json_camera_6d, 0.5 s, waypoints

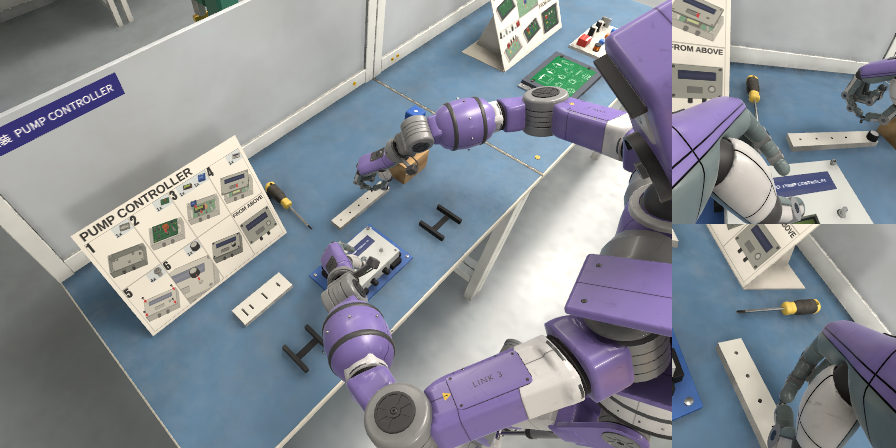R 95 -93 1217, 5 60 80, -98 -11 14, 0, tips 17 35 107, 19 54 108, 7 44 67, -10 41 60. L 49 73 1065, 51 1 86, 71 56 -43, 13, tips 15 -27 124, 15 -67 125, 6 -43 75, -10 -40 66. Base. Camera 1006, -2 -60 -80
{"right": {"position": [0.095, -0.093, 1.217], "rotation": [-0.173, 0.794, -0.583, -0.984, -0.108, 0.145], "gripper": 0.000, "thumb": [0.017, 0.035, 0.107], "index": [0.019, 0.054, 0.108], "middle": [0.007, 0.044, 0.067], "ring": [-0.010, 0.041, 0.060]}, "left": {"position": [0.049, 0.073, 1.065], "rotation": [0.485, -0.828, -0.282, 0.709, 0.561, -0.428], "gripper": 0.013, "thumb": [0.015, -0.027, 0.124], "index": [0.015, -0.067, 0.125], "middle": [0.006, -0.043, 0.075], "ring": [-0.010, -0.040, 0.066]}, "base": [0.000, 0.000, 0.000]}

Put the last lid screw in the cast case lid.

{"right": {"position": [0.129, -0.003, 1.150], "rotation": [-0.165, 0.791, -0.590, -0.985, -0.100, 0.141], "gripper": 0.000, "thumb": [0.018, 0.039, 0.105], "index": [0.020, 0.051, 0.107], "middle": [0.007, 0.044, 0.067], "ring": [-0.010, 0.041, 0.060]}, "left": {"position": [0.049, 0.073, 1.065], "rotation": [0.486, -0.828, -0.281, 0.709, 0.561, -0.428], "gripper": 0.013, "thumb": [0.015, -0.026, 0.125], "index": [0.015, -0.067, 0.125], "middle": [0.006, -0.043, 0.075], "ring": [-0.010, -0.040, 0.066]}, "base": [0.000, 0.000, 0.000]}
